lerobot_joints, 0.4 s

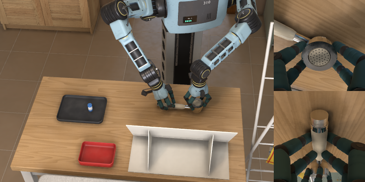R joints -44 138 8 118 -29 17 22, 424 -217 24, 14 42 -90, -95 32 0, 18, tips 18 -17 130, 19 17 130, -19 11 129, -19 -12 129. L joints 102 -12 -121 64 -63 67 165, 466 -99 46, 0 0 -100, -13 99 0, 42, tips 19 29 130, 19 -29 131, -19 -29 131, -19 29 131. Torso joints 682. Base. Camera 1709 -601 1562, -67 12 -73, 21 98 -3
{"right_j1.pos": -44.3, "right_j2.pos": 138.3, "right_j3.pos": 7.8, "right_j4.pos": 118.3, "right_j5.pos": -29.4, "right_j6.pos": 17.4, "right_j7.pos": 22.1, "right_grip.pos": 16, "right_thumb_x.pos": 18.4, "right_thumb_y.pos": -16.8, "right_thumb_z.pos": 130.0, "right_index_x.pos": 18.6, "right_index_y.pos": 16.9, "right_index_z.pos": 130.1, "right_middle_x.pos": -18.6, "right_middle_y.pos": 11.4, "right_middle_z.pos": 129.1, "right_ring_x.pos": -18.6, "right_ring_y.pos": -11.7, "right_ring_z.pos": 129.0, "left_j1.pos": 102.0, "left_j2.pos": -12.3, "left_j3.pos": -120.8, "left_j4.pos": 63.8, "left_j5.pos": -62.9, "left_j6.pos": 66.8, "left_j7.pos": 164.5, "left_grip.pos": 38, "left_thumb_x.pos": 19.2, "left_thumb_y.pos": 29.1, "left_thumb_z.pos": 130.0, "left_index_x.pos": 18.6, "left_index_y.pos": -29.2, "left_index_z.pos": 130.9, "left_middle_x.pos": -18.6, "left_middle_y.pos": -29.3, "left_middle_z.pos": 130.9, "left_ring_x.pos": -18.6, "left_ring_y.pos": 29.3, "left_ring_z.pos": 130.8, "t1.pos": 681.6, "forward.pos": 0.0, "left.pos": 0.0, "turn_left.pos": 0.0}

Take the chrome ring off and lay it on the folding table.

{"right_j1.pos": -44.3, "right_j2.pos": 139.9, "right_j3.pos": 7.6, "right_j4.pos": 118.2, "right_j5.pos": -29.3, "right_j6.pos": 17.4, "right_j7.pos": 22.9, "right_grip.pos": 2, "right_thumb_x.pos": 18.7, "right_thumb_y.pos": 13.3, "right_thumb_z.pos": 112.1, "right_index_x.pos": 19.6, "right_index_y.pos": -27.0, "right_index_z.pos": 90.2, "right_middle_x.pos": -17.6, "right_middle_y.pos": -19.6, "right_middle_z.pos": 110.0, "right_ring_x.pos": -17.6, "right_ring_y.pos": 20.4, "right_ring_z.pos": 109.7, "left_j1.pos": 103.9, "left_j2.pos": -11.5, "left_j3.pos": -119.7, "left_j4.pos": 65.0, "left_j5.pos": -62.2, "left_j6.pos": 68.1, "left_j7.pos": 163.9, "left_grip.pos": 24, "left_thumb_x.pos": 17.9, "left_thumb_y.pos": 2.9, "left_thumb_z.pos": 120.9, "left_index_x.pos": 19.6, "left_index_y.pos": 12.7, "left_index_z.pos": 110.9, "left_middle_x.pos": -17.6, "left_middle_y.pos": 12.6, "left_middle_z.pos": 110.9, "left_ring_x.pos": -16.6, "left_ring_y.pos": -11.7, "left_ring_z.pos": 111.8, "t1.pos": 681.5, "forward.pos": 0.0, "left.pos": -0.1, "turn_left.pos": 0.0}
